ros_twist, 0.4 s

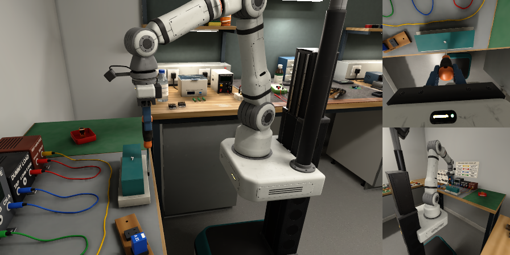R 478 184 196, -3 0 -100, 5 -100 0, 32. Base. Camera 478 882 481, -17 -90 -39, -98 17 2

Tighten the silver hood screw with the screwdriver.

twist: {linear: {x: 0.004, y: -0.002, z: -0.001}, angular: {x: 0.01, y: -0.03, z: 0.00}}
gripper: {position: 0.025}
cmd_vel: {linear: {x: 0.000, y: 0.000}, angular: {z: 0.000}}
